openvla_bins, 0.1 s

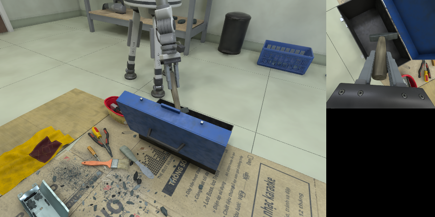R 47 -101 792, 14 94 30, -89 25 -39, 28. Camera 696, 4 -79 -61

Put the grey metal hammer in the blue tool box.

129 137 132 129 128 127 0
